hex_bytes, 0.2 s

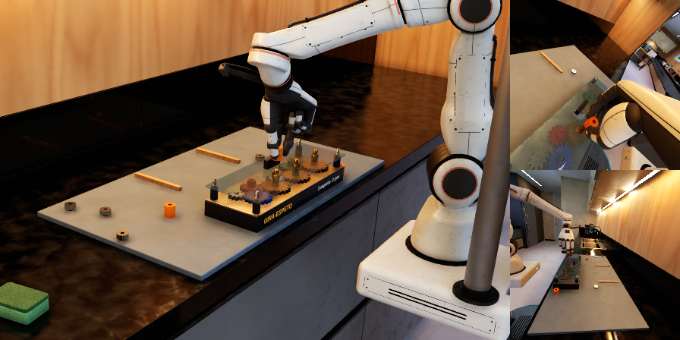R 85 575 1650, 1 100 0, 40 0 92, 14, tips 22 48 176, 35 84 178, 9 83 178, -14 61 80, -31 59 72. Base. Camera 736, 2 36 93, 100 -5 0

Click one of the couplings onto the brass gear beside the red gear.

807803806800800800FFC800800800800800800800800800800800800800800800800800800
